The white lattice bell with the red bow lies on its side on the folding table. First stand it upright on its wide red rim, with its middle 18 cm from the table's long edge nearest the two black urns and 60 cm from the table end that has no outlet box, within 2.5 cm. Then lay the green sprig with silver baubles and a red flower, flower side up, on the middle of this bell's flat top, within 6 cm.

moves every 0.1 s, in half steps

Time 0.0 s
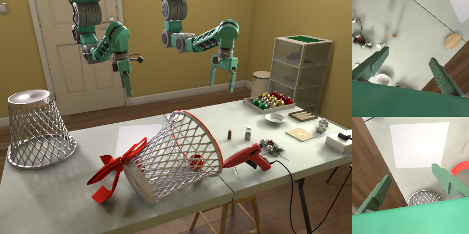C525 R446611546507600502533499406104e393584618 L551611553492599492436501577104e514575639

hold
B500499497
B501498488
B502496475
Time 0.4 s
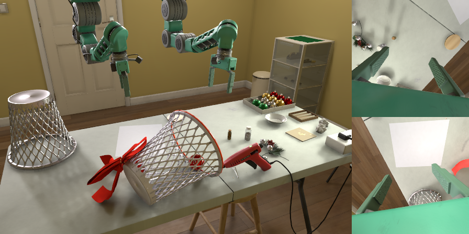C525 R443611546507600501531499405104e393584618 L549611551492599492438501579104e514575638

B503494462
B503492451
B503491443
B503489435
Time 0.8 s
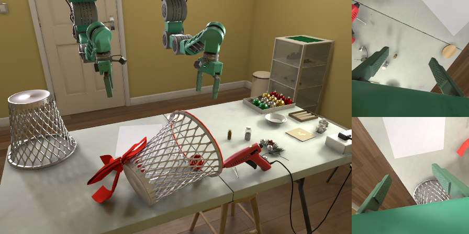C525 R425611544507600500516499401104e387584623 L530611533491599494451501587104e509575626

B502488429
B502487425
B503487423
B504487422
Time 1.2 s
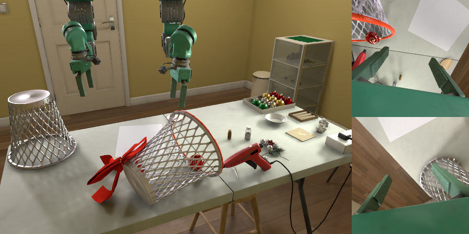C525 R397611548507600499493499400104e378584633 L497611514489599496472501596104e499575609

B505488424
B505489429
B504490436
B503491445
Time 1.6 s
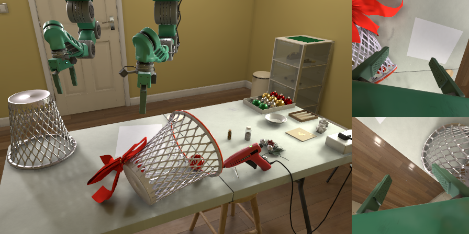C525 R374611556507600497473499404104e373584644 L465611502489599498492501600104e485575594

B503492454
B502494465
B501496477
B501499490
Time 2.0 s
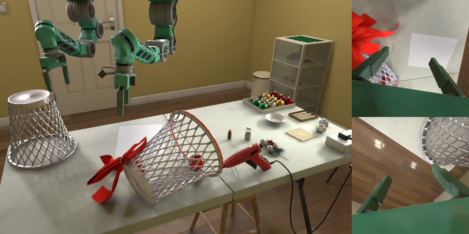C525 R364611562506600497464499407104e371584650 L449611499489599499502501600104e477575588

hold
hold
hold
hold
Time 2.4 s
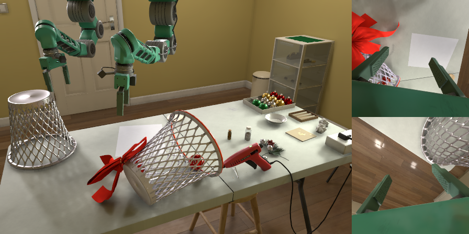C525 R364611561506600497464499407104e371584650 L449611499489599499501501600104e477575588

hold
L501504478493494496464
L500508453485488494500
L500510430475484492500
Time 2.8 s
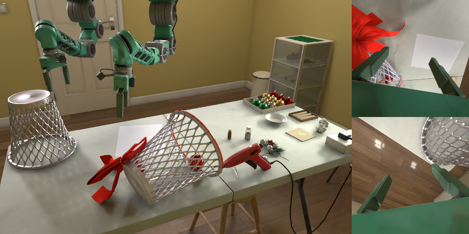C525 R364611561506600497464499407104e371584650 L449612493491599492497507600104e476576586

L500510418472480489500
L502506410468478489500
L501502406468478489500
L499498407466478488500
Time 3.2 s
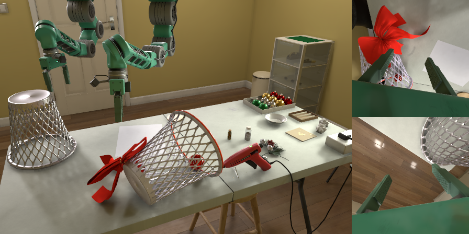C525 R364611561506600497464499407104e371584650 L450613476501596472484527595076e473579581

L499498407466476486500
L502502410468476489500
L504508413468478489500
L508520422468480489500
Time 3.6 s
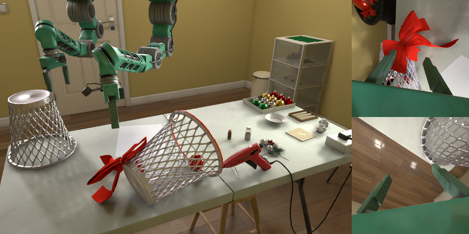C525 R364611561506600497464499407104e371584650 L450614459515588454473548583068e469580576

L511530433470480489500
L512540447477484491500
L513540460483490494500
L509528477491494496500
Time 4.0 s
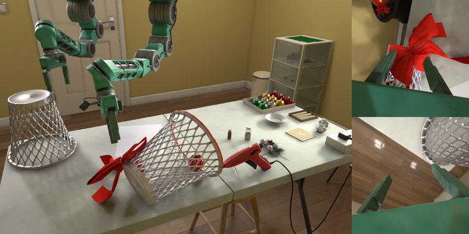C525 R364611561506600497464499407104e371584650 L452621449524580444469561573068e467582573

hold
L500500498498500500500
hold
hold
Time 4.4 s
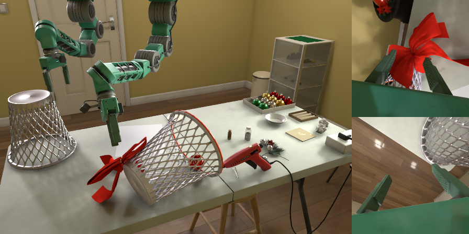C525 R364611561506600497464499407104e371584650 L453622448525579444468562572068e467583573

L507522485
L513544470
L520562459
L518560457500500500460
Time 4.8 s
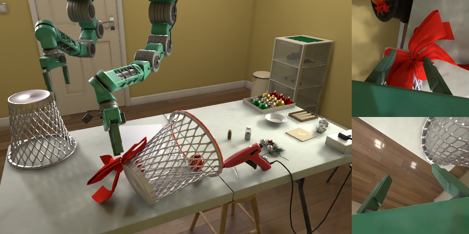C525 R364611561506600497464499407104e371584650 L455630443525579444468561572068e468582570

L516552465500500500460
L512536474498500500460
L505520487
L503510497500500500460
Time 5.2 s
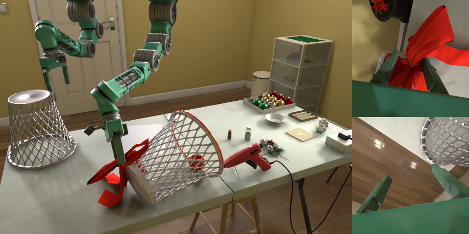C525 R364611561506600497464499407104e371584650 L457636438525578443468562572054e468580565

L500502500500500500460
L502502500500500500460
L500500500500500500460
L500500500502500500463
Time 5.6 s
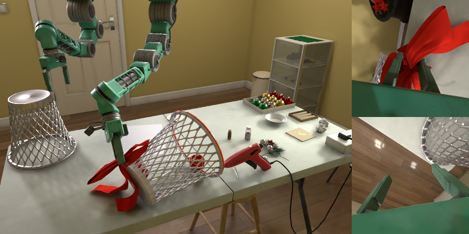C525 R364611561506600497464499407104e371584650 L457637438525578443468562572036e468580565

hold
L500500500500500500500
hold
hold
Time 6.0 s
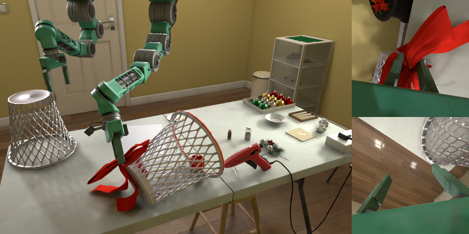C525 R364611561506600497464499407104e371584650 L457637438525578443468562572033e468580565

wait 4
L500496500
L504482493501494504500
L507462485498488510500
L513432472496478516500
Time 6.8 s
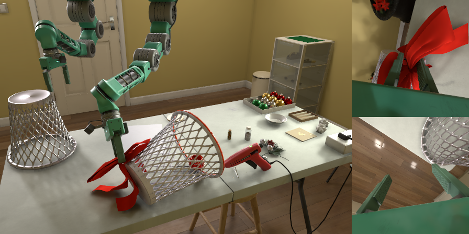C525 R364611561506600497464499407104e371584650 L458634437525579444464561570032e468579563

L518416467496472519500
L523404464495468523500
L526406467493468523500
L527408473493468523500
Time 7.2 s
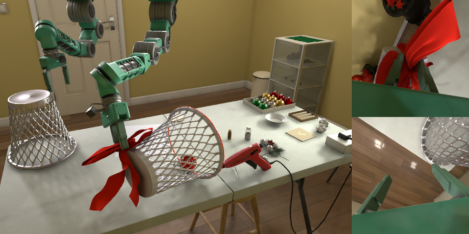C525 R364611561506600497464499407104e371584650 L462616431524581446442557559032e469569557

L530412476493466523500
L532414478493466523500
L535418481493466523500
L540426489493468523500
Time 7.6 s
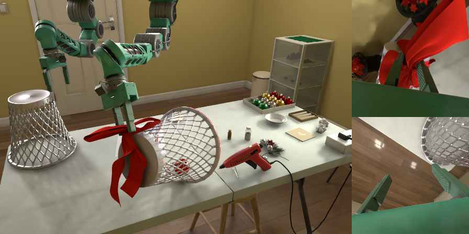C525 R364611561506600497464499407104e371584650 L468600426524582448422548540032e471560552

L543432493493468523500
L546438498493468523500
L547442500491466523500
L552450506489468522500
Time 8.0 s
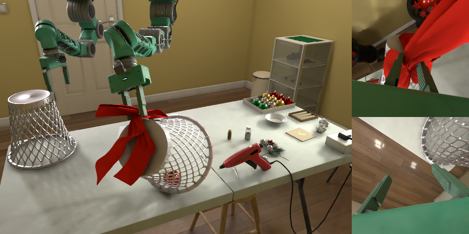C525 R364611561506600497464499407104e371584650 L477587426522583448409536519032e475556550

L557460513489468522500
L559468520487468522500
L563472522485468521500
L566480527485470521500
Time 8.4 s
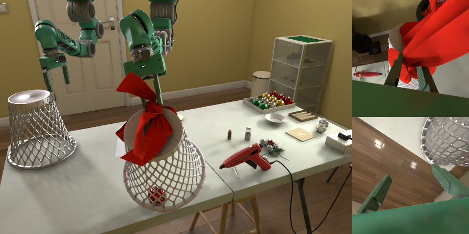C525 R364611561506600497464499407104e371584650 L488580429521581445403522495032e480560553

L569486530483470521500
L568490534481472520500
L564494535481476518500
L553496530484480515500
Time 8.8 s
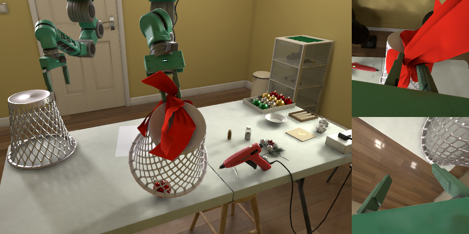C525 R364611561506600497464499407104e371584650 L501579435521577440403507476032e486570559

L542496524487484511500
L524498514492492506500
hold
hold
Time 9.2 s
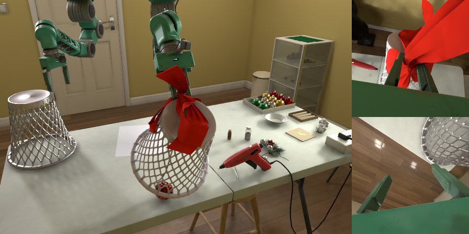C525 R364611561506600497464499407104e371584650 L507578439521574436405500469032e488574563

hold
hold
hold
hold
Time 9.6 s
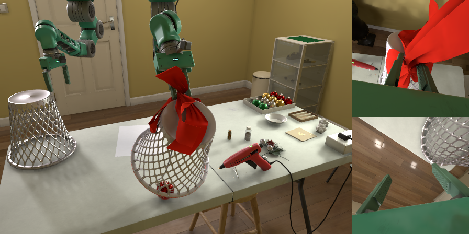C525 R364611561506600497464499407104e371584650 L507578439521574437405500469032e488574563

hold
hold
hold
hold
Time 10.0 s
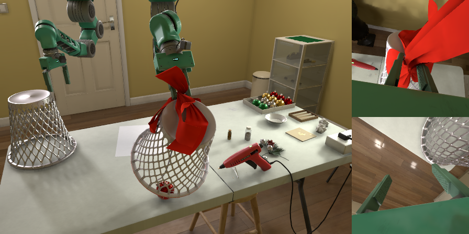C525 R364611561506600497464499407104e371584650 L507578439521574437405500469032e488574563

hold
hold
hold
hold
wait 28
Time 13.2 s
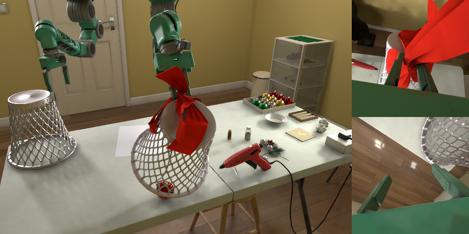C525 R364611561506600497464499407104e371584650 L507578439521574437405500469032e488574563

L494506519494500499500
L485512540489502495500
L476524562485504494500
L472528569485504493500
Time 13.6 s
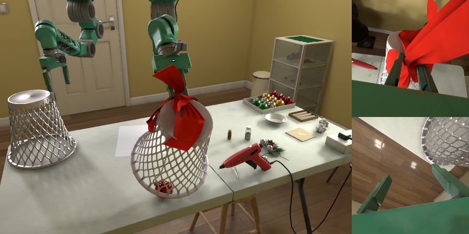C525 R364611561506600497464499407104e371584650 L504581445522570432405500470032e487582571

L475534572489506495500
L479540573493510496500
L485538576497514497500e501544586
L490538580500518498500e503536585
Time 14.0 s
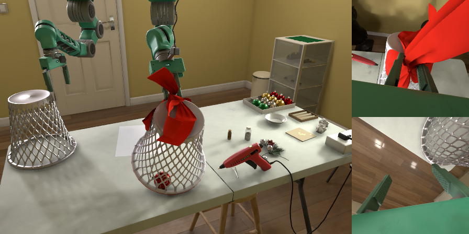C525 R364611561506600497464499407104e371584650 L500587460520564426403502475032e485594588

L496546581504518499500e504532581
L500548580508518500500e505530579
L503546579508514500500e502522574
L501550576510512500500e500518572
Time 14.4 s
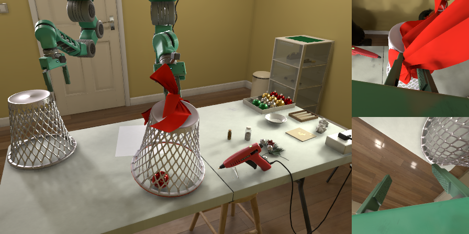C525 R364611561506600497464499407104e371584650 L500595475513566426401504487032e486600604

L499552569510508500500e498514563
L496556561514504501500e497510551
L498548545515500499500e497504532
L498530526511498498500e498502518
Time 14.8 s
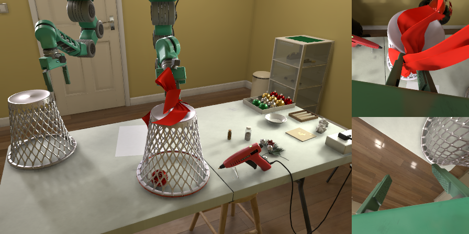C525 R364611561506600497464499407104e371584650 L499604487510570429401504491030e485603616

L499516514e499500506
Le500498500
hold
hold
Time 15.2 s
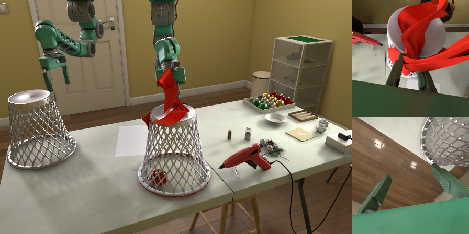C525 R364611561506600497464499407104e371584650 L499605489510571430401505490029e485603617

hold
hold
hold
hold
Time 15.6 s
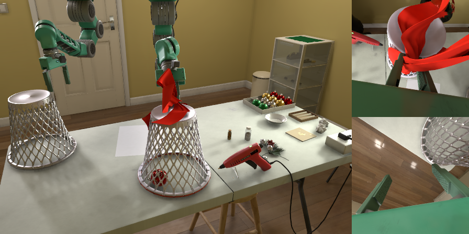C525 R364611561506600497464499407104e371584650 L499605489510571430401505490029e485603617

hold
hold
hold
hold
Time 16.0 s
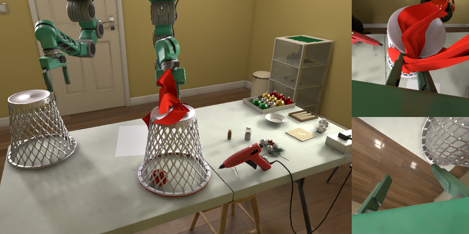C525 R364611561506600497464499407104e371584650 L499605489510571430401505490029e485603617

hold
hold
hold
hold
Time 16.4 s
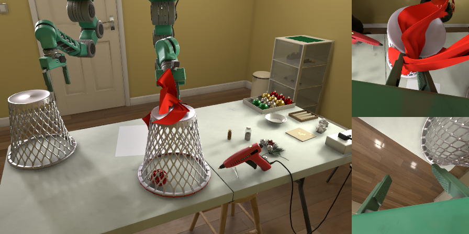C525 R364611561506600497464499407104e371584650 L499605489510571430401505490029e485603617

hold
hold
hold
hold
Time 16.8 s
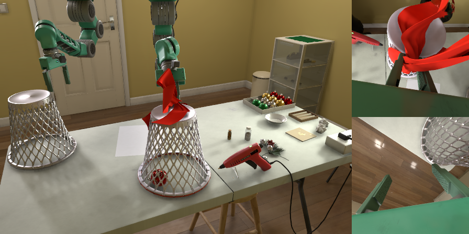C525 R364611561506600497464499407104e371584650 L499605489510571430401505490029e485603617

hold
hold
hold
hold
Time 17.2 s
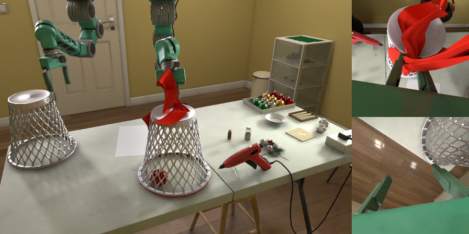C525 R364611561506600497464499407104e371584650 L499605489510571430401505490029e485603617

hold
hold
hold
hold
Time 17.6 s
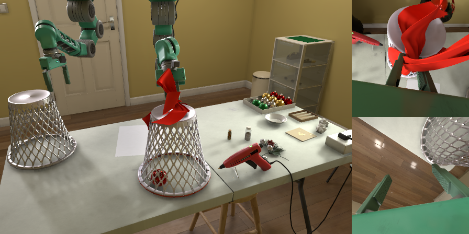C525 R364611561506600497464499407104e371584650 L499605489510571430401505490029e485603617

hold
hold
hold
hold
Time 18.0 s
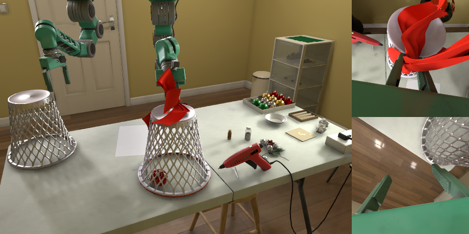C525 R364611561506600497464499407104e371584650 L499605489510571430401505490029e485603617

hold
hold
hold
hold
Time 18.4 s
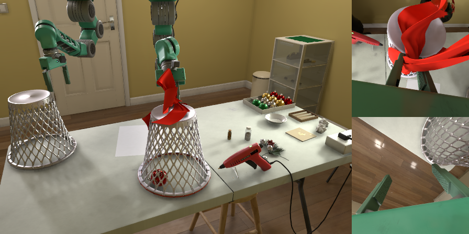C525 R364611561506600497464499407104e371584650 L499605489510571430401505490029e485603617

hold
hold
hold
hold
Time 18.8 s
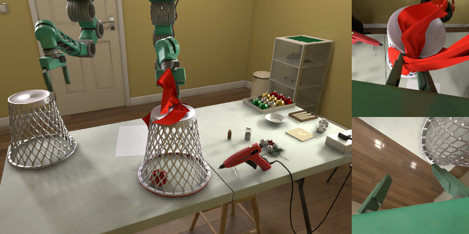C525 R364611561506600497464499407104e371584650 L499605489510571430401505490029e485603617

hold
hold
hold
hold
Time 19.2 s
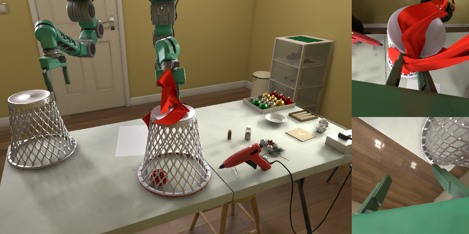C525 R364611561506600497464499407104e371584650 L499605489510571430401505490029e485603617

hold
hold
hold
L500506502504500499539
hold
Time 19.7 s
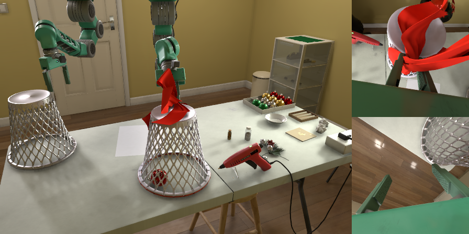C525 R364611561506600497464499407104e371584650 L499605489510571430401505490029e485603617

hold
hold
L498508500
hold
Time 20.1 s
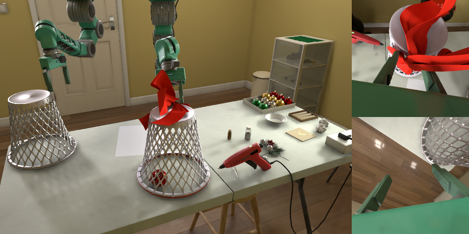C525 R364611561506600497464499407104e371584650 L499605489511571431401505490058e485603617

hold
hold
L499498504
L500486518
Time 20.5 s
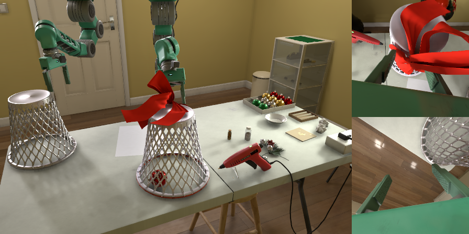C525 R364611561506600497464499407104e371584650 L499605489511572431401505490069e485603617

L508472539
L529456560500498500500
L555450572502492502500
L584460571503482505500
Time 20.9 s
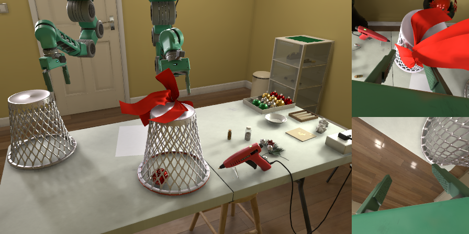C525 R364611561506600497464499407104e371584650 L505597501512572432401504487069e484602623

L604480558505472505534
L619496546507468506500
L623508536507466506500
L623518528507466506500
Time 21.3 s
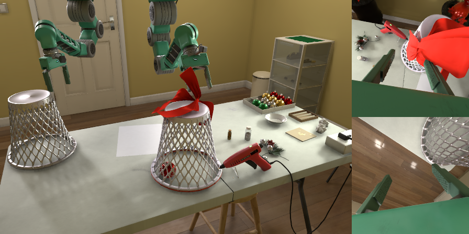C525 R364611561506600497464499407104e371584650 L528597510523575438406501467077e484601623

L622528524506466508500
L621536517507466506500
L620540515507466506500
L616546512507466506500
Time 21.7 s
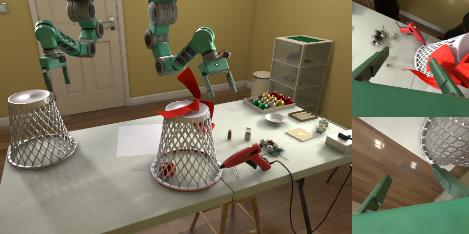C525 R364611561506600497464499407104e371584650 L551604513532579448416499446103e488601617

L615550510507466506500
L611558507507466506500
L607562506507466506500
L603570505507466506500
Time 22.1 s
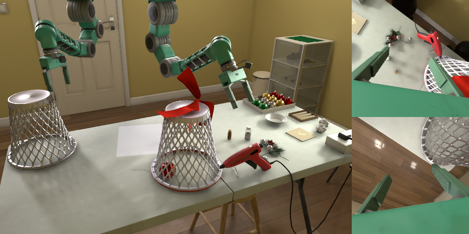C525 R364611561506600497464499407104e371584650 L573615515538583460430498429103e495601609

L598576502507466506500
L590584500507466506500
L580590500507466506500
L566594501505468505500
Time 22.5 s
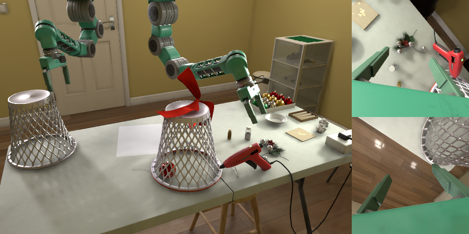C525 R364611561506600497464499407104e371584650 L590632515542587473448499415103e502600602

L551594499505472505500
L533588497503480503500
L519570496502486500500
L507540497
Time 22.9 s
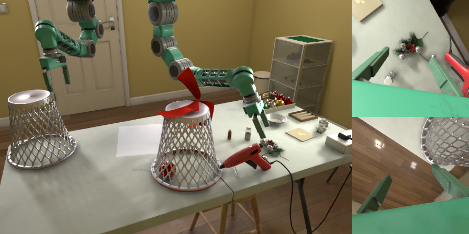C525 R364611561506600497464499407104e371584650 L597647515543588481460500408103e507600598

hold
hold
hold
hold
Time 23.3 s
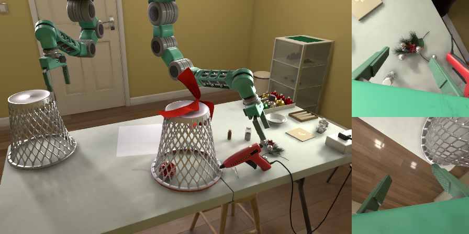C525 R364611561506600497464499407104e371584650 L597648515543588481460500408103e507600598

hold
hold
hold
hold
hold
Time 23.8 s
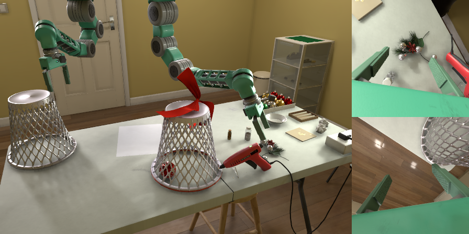C525 R364611561506600497464499407104e371584650 L597648515543588481460500408103e507600598

L482502490502510500500
L459504480502522502500
L438508474502532502500
L427516471502538502500
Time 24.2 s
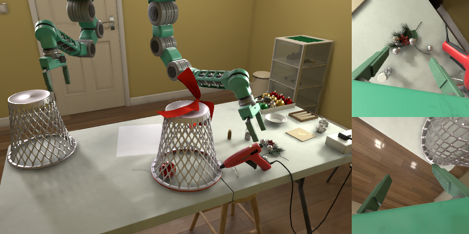C525 R364611561506600497464499407104e371584650 L589649511539589475446500416103e504601599

L422524472502540502500
L424532474502542502500
L427538479502542502500
L428542484502540502500
